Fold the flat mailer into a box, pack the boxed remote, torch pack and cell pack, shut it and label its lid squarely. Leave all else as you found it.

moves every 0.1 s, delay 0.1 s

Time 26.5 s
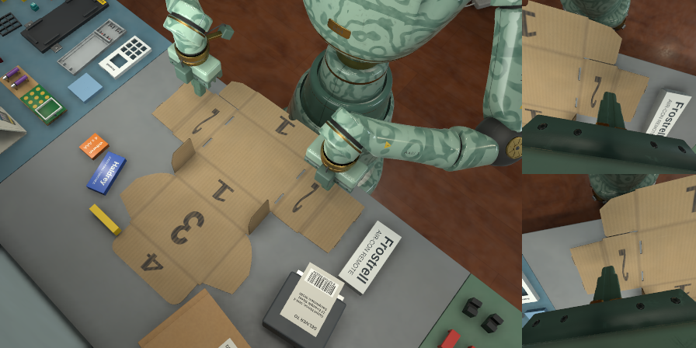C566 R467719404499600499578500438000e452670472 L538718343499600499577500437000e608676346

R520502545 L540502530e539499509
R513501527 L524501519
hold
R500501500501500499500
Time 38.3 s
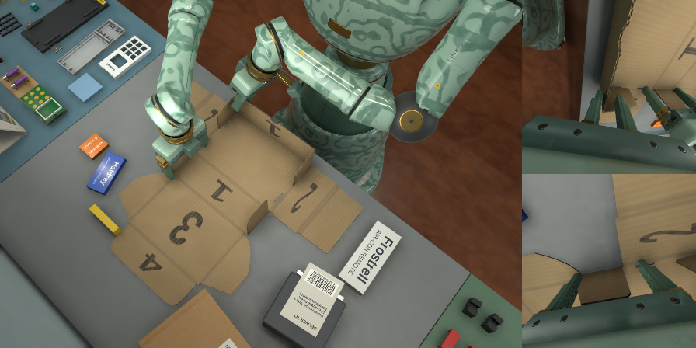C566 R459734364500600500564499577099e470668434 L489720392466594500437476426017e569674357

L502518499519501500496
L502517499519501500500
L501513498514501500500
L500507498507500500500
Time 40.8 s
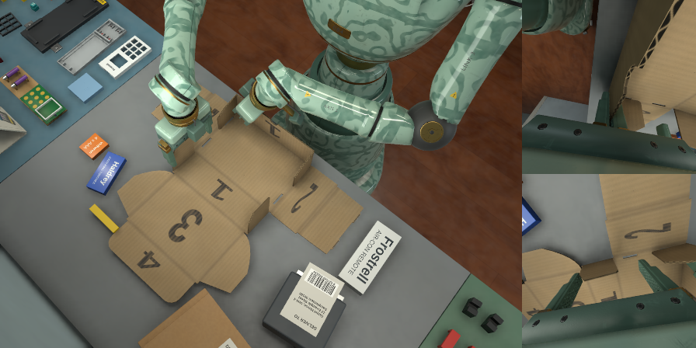C566 R462721368499600498565502576101e466669440 L491728393466590528435500424003e578677355

R512491515
R514493517
R515496518
R516498519
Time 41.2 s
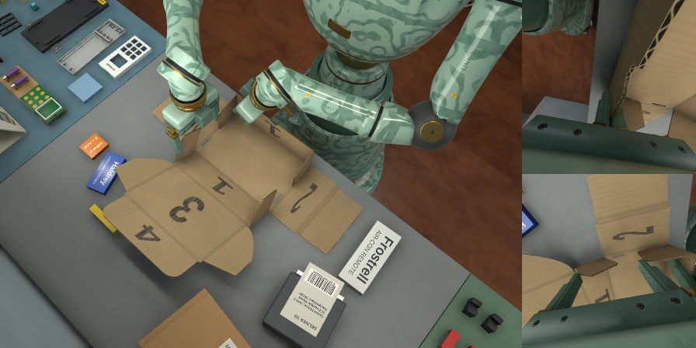C566 R467716374498600498565503576101e463671446 L491728393466590529435500424003e578677355

R516501519
R516504519e501508512
R516507518503500498489
R513509515503500497500
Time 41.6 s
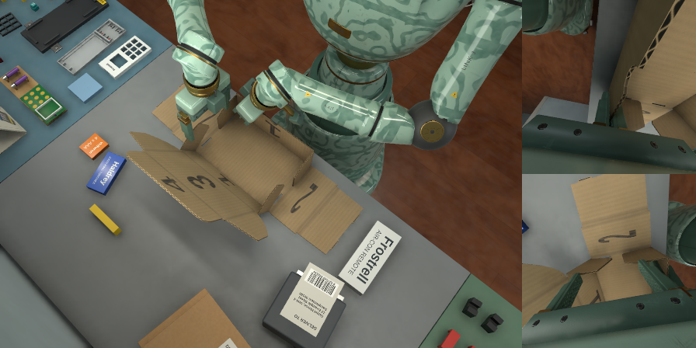C566 R473715380497600497565504576090e462673452 L491728393466590528435499424003e578677355

R508510510503500497486
R503511505
R500510501
hold
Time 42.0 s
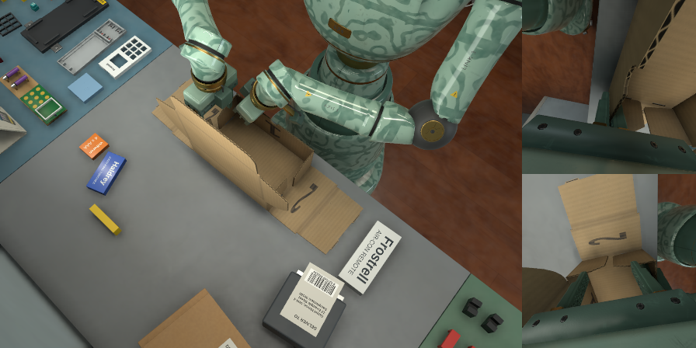C566 R475716383498600498565503576076e462674453 L491728393466590528435499424003e578677355

hold
L500502500501500499519
L500500499
L500498499
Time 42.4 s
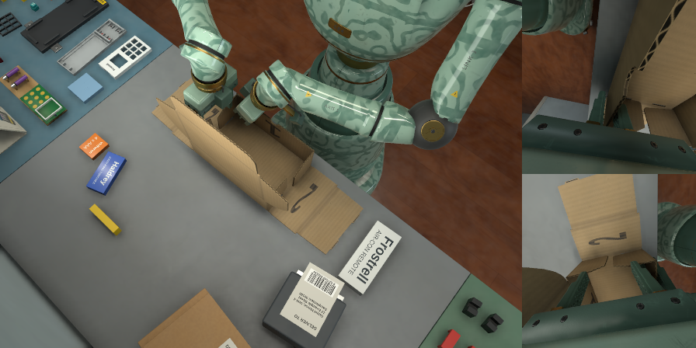C566 R475716383498600498565502576075e462674453 L491728393466590529435500424022e578677355

L501493498
L507478493
L514462485500499500500
L518457477500492500500
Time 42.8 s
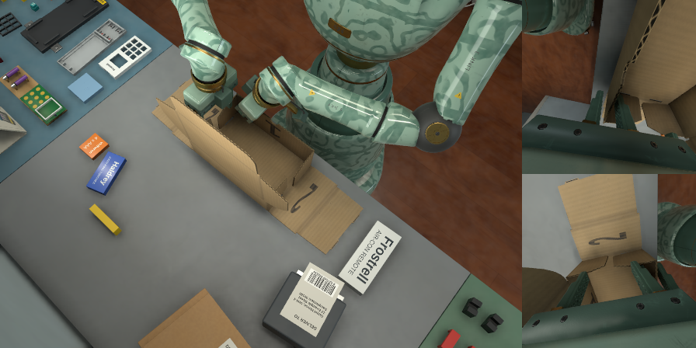C566 R475716383498600498565502576075e462674453 L493722391466590529435500424022e579676353

L518464471500483500506
L515478469500475501500
L512490468500470501500
L510497467500468501500
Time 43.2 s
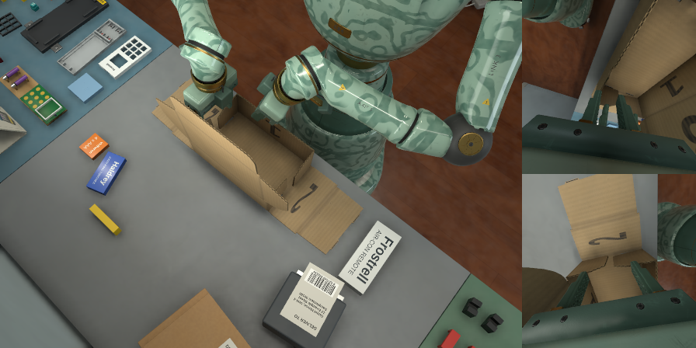C566 R475716383498600498565502576076e462674453 L501709380458589518458499409028e588670343

L510500467500467501507
L510500468500467501500
L511500468500467501500
L511500468500467501500
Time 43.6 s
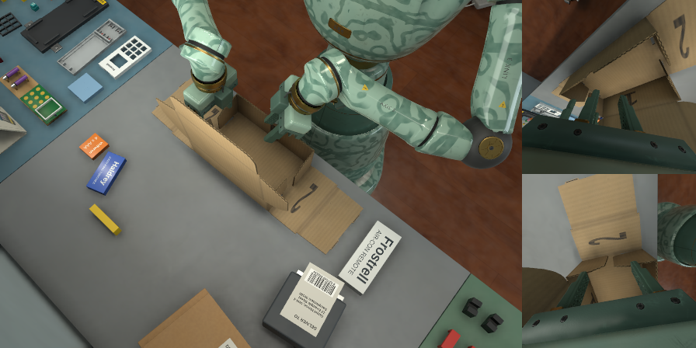C566 R475716383498600498565502576076e462674453 L505708367453588497504499400035e597671343

L512501468500467501509
L512500468500467501500
L512502469500467501500
L512509470500468501500
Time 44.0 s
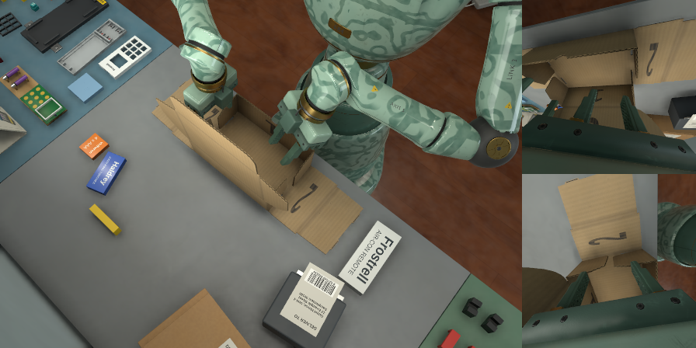C566 R475716383498600498565502576076e462674453 L511708354458587476549500413044e601673344

L512520473499471501496
L508536482499481501500
L503548492500492500488
L500545498500498500500
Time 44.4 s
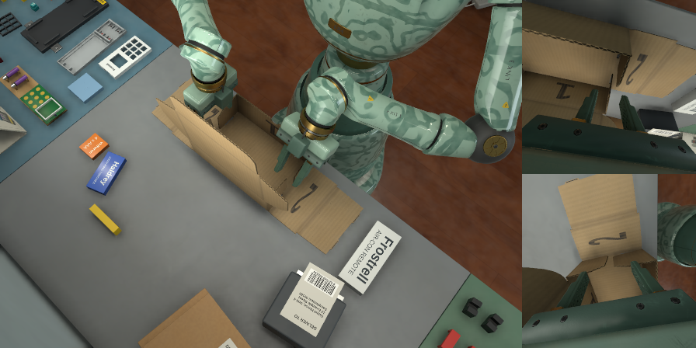C566 R475716383498600498565502576076e462674453 L515718345467586462576500435030e602677348

L499533500500500500470
L499518501
L499509501
hold
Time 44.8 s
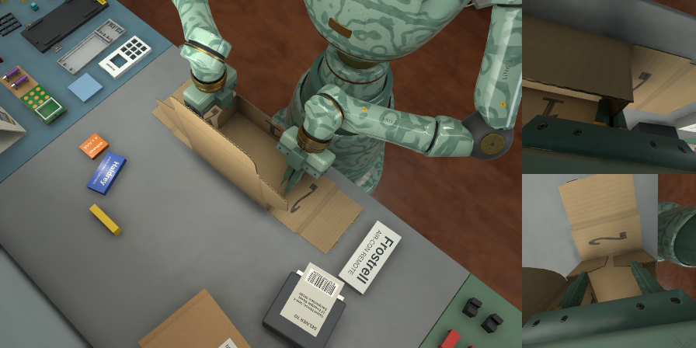C566 R475716383498600498565503576076e462674453 L515728344467586462576501435003e604680351

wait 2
R499507501502501498495
R495495504502506498500 L499510502
R490483509502513498488 L499512502
R485482513501521498500
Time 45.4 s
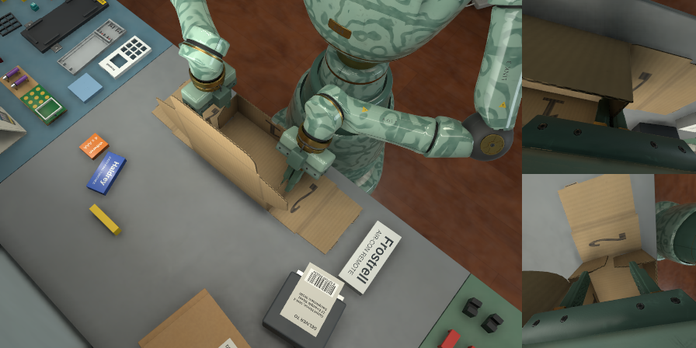C566 R474715384499600499569501572061e461673453 L515728344467586462576501435003e604680351

R481492515500526499489
R479501516500528499500e490498519
R478504516500528499490e492499520
R479504517501529499500e493498520
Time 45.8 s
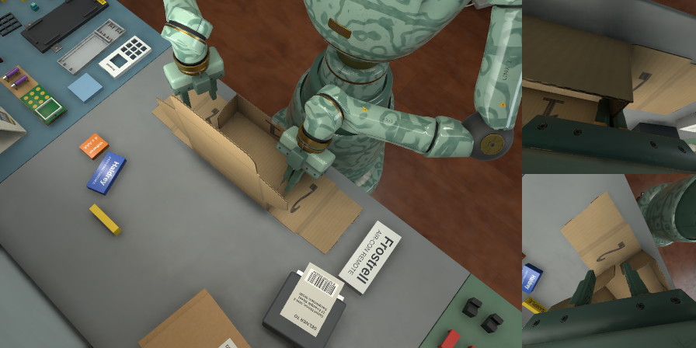C566 R465712391500600499593501537040e455670462 L515728344467586462576501435003e604680351

R478504517501529499490
R479505516500528499500
R478505516500528500490
R479504517500528500500
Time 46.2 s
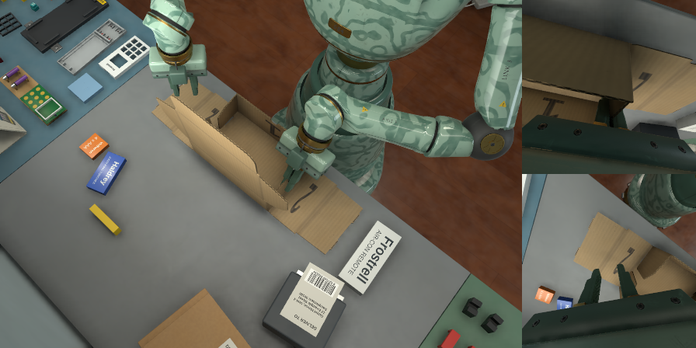C566 R458713398500600499600500502020e452669468 L515728344467586462576501435003e604680351

R479504517500528500490
R479504516500528500500
R478504516501529499490e497498516
R479504516501529499500
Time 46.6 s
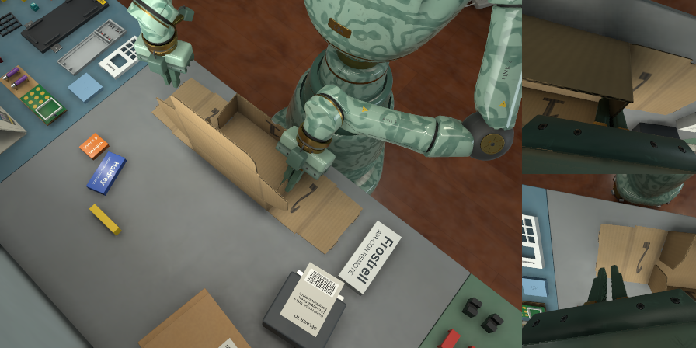C566 R448714406500600499590500456000e450666478 L515728344467586462576501435003e604680351

R480505516500526500500
R487503510500517500500
hold
hold
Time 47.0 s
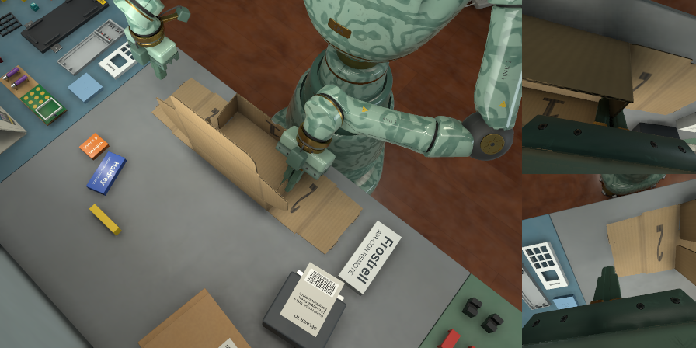C566 R443715411500600500576500435000e449665482 L515728344467586462576501435003e604680351

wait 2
R499501499
R498501498
hold
R499501499
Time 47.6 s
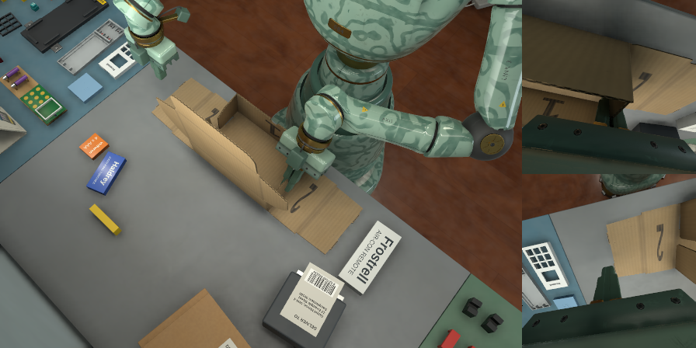C566 R442716410500600500576500435000e449665482 L515728344467586462576501435003e604680351

hold
hold
R499517501
R499533503
R499541505
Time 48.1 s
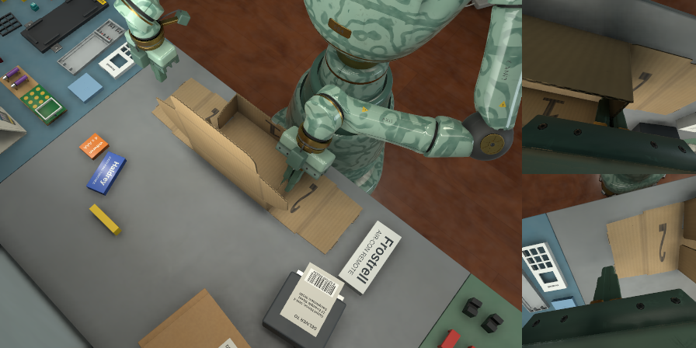C566 R442720411500600500576500435000e449666482 L515728344467586462576501435003e604680351

R499538505
R500530503
R501519500
R503509496
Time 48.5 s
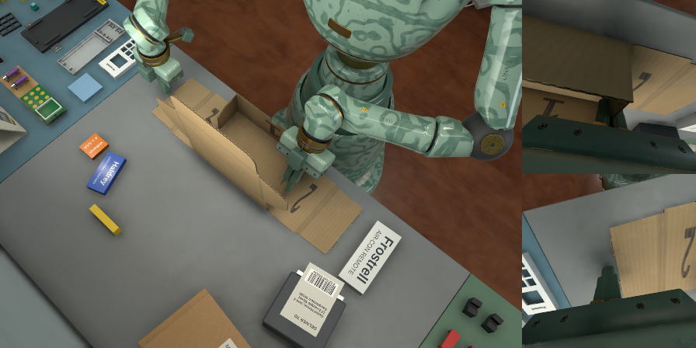C566 R442734412500600500576500435000e454672483 L515728344467586462576501435003e604680351

R506506494
R507505493
R507503493
R506501494497500497500
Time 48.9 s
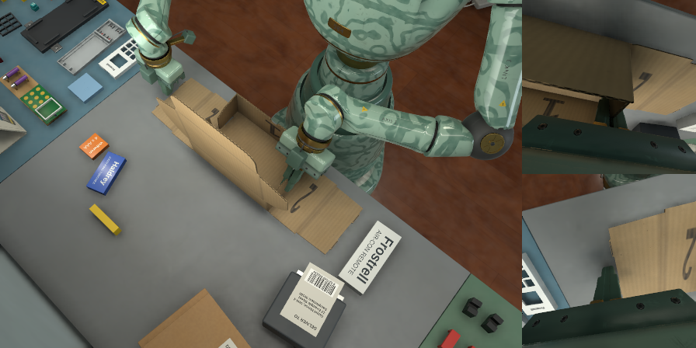C566 R443734412499600501576501435000e455673482 L515728344467586462576501435003e604680351

R503497496496500496500
R503491496493500493500
R504485495491500490500
R506482494490500488500
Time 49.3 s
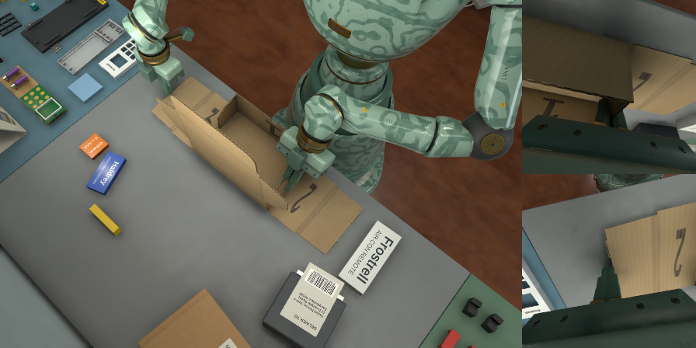C566 R444732411506600494576492435000e454672484 L515728344467586462576501435003e604680351

R509482491490500488500
R514483488491500489500e501501504
R518485484493500491500
R523488480494500492500
